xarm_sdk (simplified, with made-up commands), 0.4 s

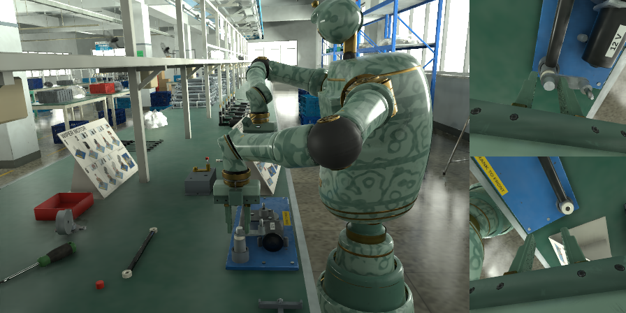R 346 -98 179, 0 1 -100, 96 -27 -1, 41. L 396 309 98, 1 -1 -100, -100 1 -1, 33. Base. Camera 316 1162 500, 9 -96 -25, -100 -9 -4
right.set_servo_cartesian([346.0, -97.8, 179.5, -179.6, -0.7, 74.5])
right.set_gripper_position(315)
left.set_servo_cartesian([396.2, 309.4, 98.1, -179.7, -0.8, -90.5])
left.set_gripper_position(253)
base.move(0.0, 0.0, 0.0)

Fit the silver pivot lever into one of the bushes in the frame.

right.set_servo_cartesian([378.1, -103.9, 189.5, -179.6, -0.7, 61.1])
right.set_gripper_position(284)
left.set_servo_cartesian([392.2, 312.2, 124.1, -179.7, -1.0, -90.5])
base.move(-0.1, 0.0, 0.0)
